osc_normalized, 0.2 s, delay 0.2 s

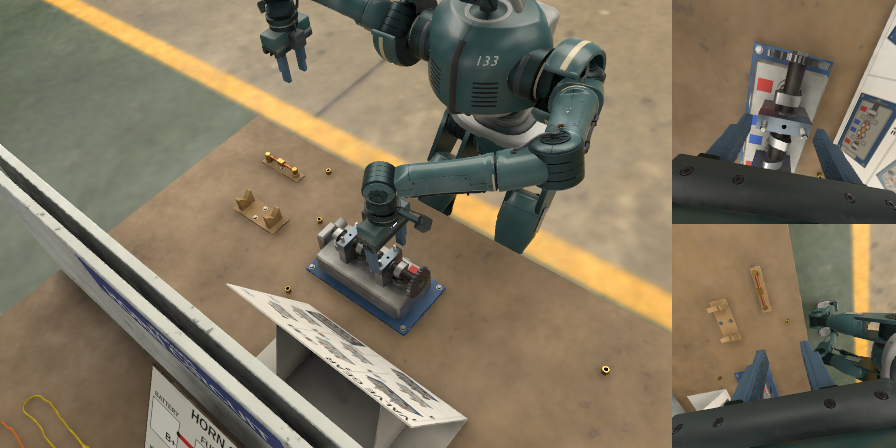R 328 -318 314, 0 0 -100, -100 0 0, 40. L 516 93 141, 1 -1 -100, 100 0 1, 75. Base. Camera 1056 628 1141, -41 -51 -76, -66 73 -14

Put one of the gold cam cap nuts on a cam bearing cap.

[0.000, 0.000, 0.000, 0.000, 0.000, 0.000, 0.27, -0.032, 0.156, 0.072, -0.001, -0.003, 0.194, 0.42, 0.000, 0.000, 0.000]
